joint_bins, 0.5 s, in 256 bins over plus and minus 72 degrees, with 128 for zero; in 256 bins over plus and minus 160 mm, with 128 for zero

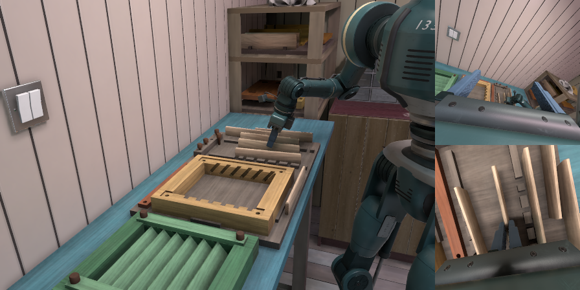R joints -25 46 5 136 27 -94 62, 293 -363 57, 24 -20 -95, -59 -80 2, 8. L joints 82 43 -8 143 -89 84 67, 284 101 574, 59 -78 -18, -71 -62 35, 110. Torso joints 486. Base. Camera 713 720 529, -19 -90 -38, -97 22 -4

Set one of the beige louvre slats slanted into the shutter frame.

151 145 120 139 146 112 135 0 129 128 128 127 128 128 128 255 126 128 128 128
